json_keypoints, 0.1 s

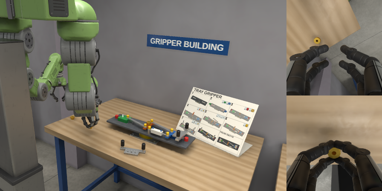R 404 104 920, 0 0 -100, 1 -100 0, 0, tips 19 -6 146, 18 6 146, -18 6 146, -18 -6 146. L 426 402 1010, 0 0 -100, -83 55 0, 23, tips 19 19 146, 18 -19 146, -18 -19 146, -18 18 146. Base. Camera -469 -825 1534, 80 52 -32, 55 -83 4
{"right": {"points": [404.0, 103.4, 1040.1, 404.1, 113.7, 920.1, 404.4, 93.7, 920.0], "thumb": [19.1, -5.8, 145.8], "index": [18.4, 5.7, 145.9], "middle": [-18.4, 5.8, 145.7], "ring": [-18.4, -5.9, 145.6]}, "left": {"points": [425.6, 402.6, 1130.3, 407.9, 414.2, 1010.3, 443.4, 390.7, 1010.3], "thumb": [18.6, 19.3, 146.2], "index": [18.4, -19.3, 146.4], "middle": [-18.4, -19.4, 146.2], "ring": [-18.4, 18.4, 146.0]}, "base": [0.0, 0.0, 0.000]}

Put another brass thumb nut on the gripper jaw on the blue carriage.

{"right": {"points": [416.1, 79.3, 1082.4, 415.6, 89.1, 962.4, 415.8, 69.1, 962.4], "thumb": [18.7, 1.8, 142.4], "index": [18.4, -5.8, 140.2], "middle": [-18.4, -5.6, 140.8], "ring": [-18.4, 5.6, 139.9]}, "left": {"points": [425.6, 402.2, 1130.4, 407.9, 413.9, 1010.4, 443.4, 390.4, 1010.5], "thumb": [18.6, 19.4, 146.2], "index": [18.4, -19.9, 146.4], "middle": [-18.4, -19.5, 146.1], "ring": [-18.4, 18.5, 145.9]}, "base": [0.1, -0.1, 0.000]}
